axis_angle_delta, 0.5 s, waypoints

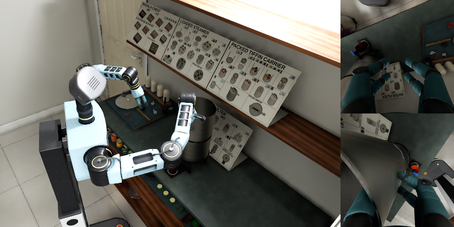R 566 25 370, 21 18 -96, -72 -64 -28, 0, tips 18 -7 130, 19 6 130, -19 7 130, -19 -6 130. L 382 310 358, 30 1 -95, -1 100 0, 30, tips 18 24 131, 19 -23 131, -19 -23 131, -19 23 132. Base. Camera 56 -949 1317, 29 73 -62, 94 -34 5

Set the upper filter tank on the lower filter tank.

right position: 0.0 0.1 -0.6; rotation: 0.66 -0.75 0.02 0.8; thumb: 0.1 2.8 -1.9; index: -0.1 -3.8 -3.3; middle: -0.1 -3.8 -3.0; ring: -0.1 4.0 -3.7
left position: 0.0 0.0 0.0; rotation: 0.97 -0.25 0.00 0.1; gripper: 3.0; thumb: 0.0 0.1 0.0; index: 0.0 0.0 0.0; middle: 0.0 0.0 0.0; ring: 0.0 0.0 0.0
base: 0.0 0.0 0.0
